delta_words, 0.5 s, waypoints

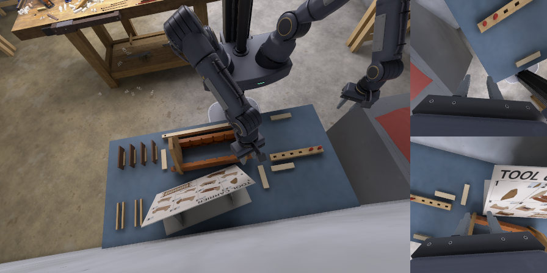R 93 713 227, 10 98 -20, -89 0 -46, 38. L 537 756 458, 0 100 0, -89 0 45, 38. Base. Camera 947, -9 90 42, 99 10 0

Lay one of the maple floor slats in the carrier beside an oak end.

R right 92 down 107 near 23 tipaway 3 cw 18 tipleft 1 L right 0 tipaway 0 B500500500
